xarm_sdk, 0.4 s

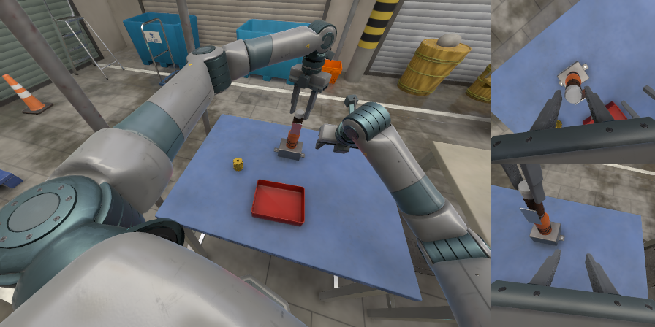R 673 50 189, 53 19 -83, 34 -94 0, 57. L 754 201 231, 0 0 -100, -18 -98 0, 52. Base. Camera 121 44 648, 54 36 -76, 55 -84 0
right.set_servo_cartesian([673.5, 49.7, 189.3, -180.0, -34.1, 19.8])
right.set_gripper_position(377)
left.set_servo_cartesian([753.9, 201.5, 231.0, 179.9, 0.0, -10.1])
left.set_gripper_position(344)
base.move(0.0, 0.0, 0.0)

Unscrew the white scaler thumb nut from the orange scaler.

right.set_servo_cartesian([673.4, 49.8, 189.3, -180.0, -34.1, 19.8])
left.set_servo_cartesian([754.3, 201.6, 230.6, 179.8, 0.1, -21.5])
left.set_gripper_position(78)
base.move(-0.1, 0.0, 0.0)
